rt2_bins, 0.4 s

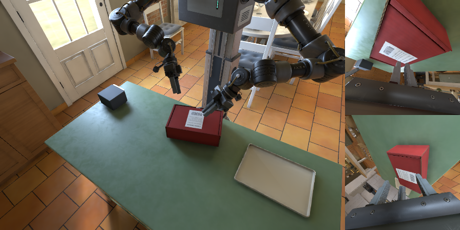R 463 114 974, 35 61 -71, -67 -36 -64, 70. L 454 279 932, 53 -41 -74, 61 80 0, 11. Camera 945 596 1509, -47 -52 -71, -70 72 -6

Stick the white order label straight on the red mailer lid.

0 128 128 128 128 128 128 93 134 116 102 128 128 128 254
